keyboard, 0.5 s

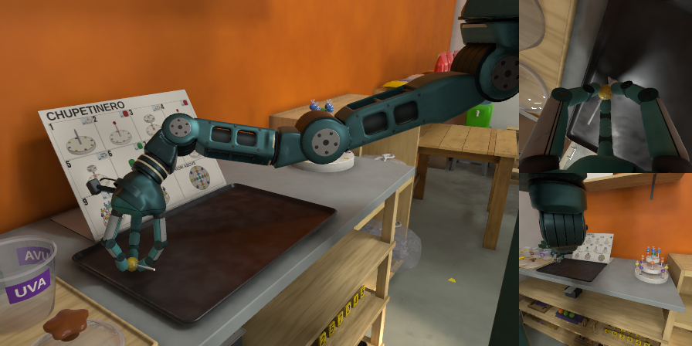R -230 384 632, -15 97 -19, 67 24 70, 19, tips 0 -18 153, 16 9 152, -15 8 152. Base. Camera 1237, 0 33 94, 100 1 0

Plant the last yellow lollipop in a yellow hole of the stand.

> r52 w1 x15
